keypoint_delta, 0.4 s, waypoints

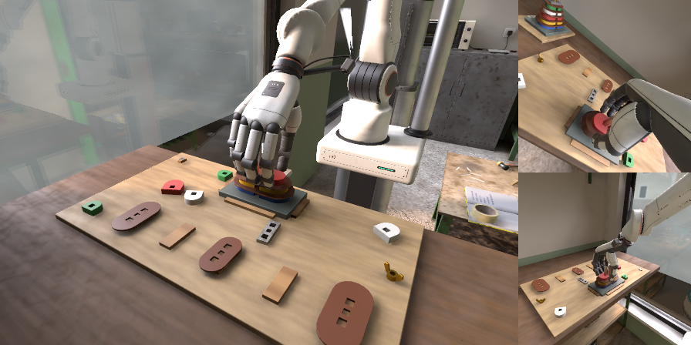R 35 297 566, -1 100 0, -50 0 -87, 55, tips 21 29 176, 30 104 178, 5 105 178, -18 106 173, -39 108 155. Base. Camera 380, 1 47 88, 100 -1 0

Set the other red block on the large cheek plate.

R487450501502499495499499507t500500500i500501500m500500500r500500500l500500500 B500500500
